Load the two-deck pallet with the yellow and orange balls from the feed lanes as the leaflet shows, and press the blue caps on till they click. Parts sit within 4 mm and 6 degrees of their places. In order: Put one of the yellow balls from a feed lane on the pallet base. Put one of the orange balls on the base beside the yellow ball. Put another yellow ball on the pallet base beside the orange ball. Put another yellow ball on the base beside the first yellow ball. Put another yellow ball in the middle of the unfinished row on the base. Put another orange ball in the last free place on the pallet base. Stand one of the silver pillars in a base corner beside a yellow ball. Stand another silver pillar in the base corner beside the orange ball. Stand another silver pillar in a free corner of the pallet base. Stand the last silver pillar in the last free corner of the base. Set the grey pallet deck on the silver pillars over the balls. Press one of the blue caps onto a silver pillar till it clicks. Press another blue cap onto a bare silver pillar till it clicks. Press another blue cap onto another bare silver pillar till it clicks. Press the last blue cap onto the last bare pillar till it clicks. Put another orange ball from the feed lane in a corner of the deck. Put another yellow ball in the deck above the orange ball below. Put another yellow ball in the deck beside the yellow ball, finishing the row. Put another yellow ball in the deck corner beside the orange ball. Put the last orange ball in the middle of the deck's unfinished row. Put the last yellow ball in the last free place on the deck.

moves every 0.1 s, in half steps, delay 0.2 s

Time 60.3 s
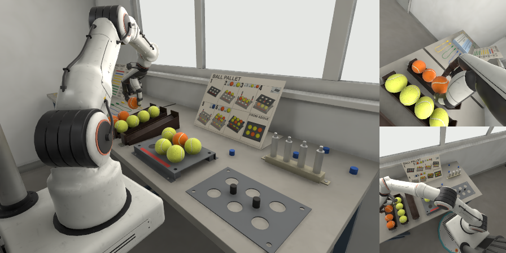C522 R420574530500600501417500556034t521528676i522605678m509562590r486559581l469559573e444483413

R543506400496484500500
R542512402496486500500
R543518397496486500500
R543520397496484500500
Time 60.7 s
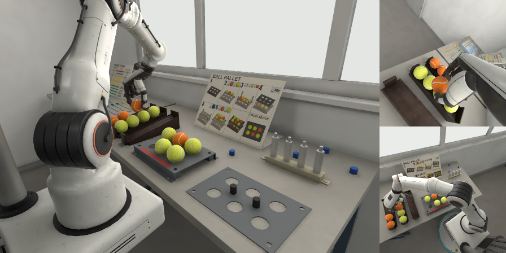C522 R429574509500600501412499547034t521529676i522604678m509564589r485560579l469560572e447472400

R542520402496486500500
R541520403496486500500
R542522402496484500500
R542524402496486500500
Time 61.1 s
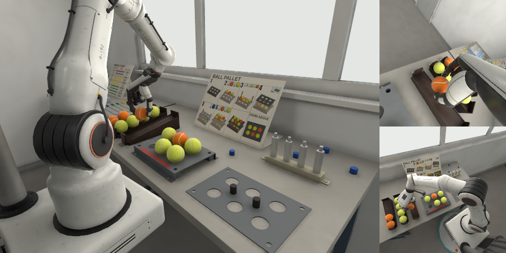C522 R439579488500600501407499537033t521530676i522604678m509564589r485560579l469560572e450466389

R542526406494486499500
R538524413496486500500t501510499i500490498r500501500
R533524424496488500500
R529524431496490500500
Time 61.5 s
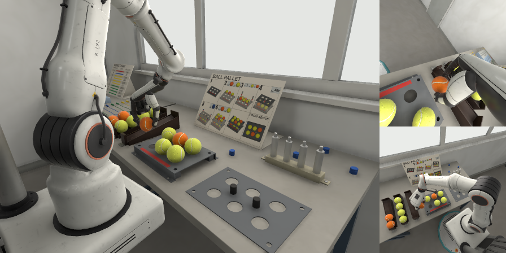C522 R448584468500600501404500527032t521530676i522603678m509564589r486560579l469560572e452463381

R523526448496492500500
R515530465
R508528479497496498500
R504522490498498499500t500509499i501492499
